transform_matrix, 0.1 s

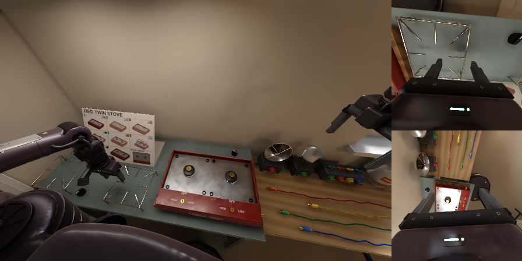R 489 -271 417, 0 0 -100, -90 -44 0, 110. L 258 483 109, 0 0 -100, -20 98 0, 70. Base. Camera 130 31 695, 66 26 -70, 36 -93 0
right matrix: 0.436 -0.900 -0.002 0.489 -0.900 -0.436 0.002 -0.271 -0.003 0.001 -1.000 0.417; gripper: 0.110
left matrix: -0.980 -0.199 0.001 0.258 -0.199 0.980 -0.003 0.483 -0.001 -0.003 -1.000 0.109; gripper: 0.070
base: 0.000 0.000 0.000

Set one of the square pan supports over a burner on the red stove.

right matrix: 0.436 -0.900 -0.003 0.489 -0.900 -0.436 0.004 -0.271 -0.004 0.001 -1.000 0.417
left matrix: -0.980 -0.199 0.001 0.258 -0.199 0.980 -0.003 0.484 0.000 -0.003 -1.000 0.105
